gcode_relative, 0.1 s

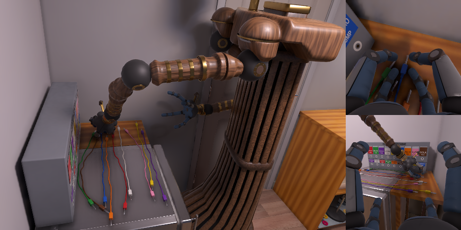R 318 -181 155, 88 45 17, 44 -59 -68, 195, tips 0 -110 179, 109 0 179, 0 109 179, -109 0 179. L 744 -126 32, 34 -63 -70, -39 -77 51, 44, tips 0 32 179, 32 0 179, 1 -31 178, -31 1 179. Base. Camera 485 1170 810, -11 -88 -45, -99 7 10

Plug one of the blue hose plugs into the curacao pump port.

T2 G91 G1 X0.0 Y0.0 Z0.0 A0.0 B0.0 C0.0 S47.5
T2 M100 (middle) 0.0 -1.2 1.1
T2 M100 (ring) -1.0 -0.4 1.2
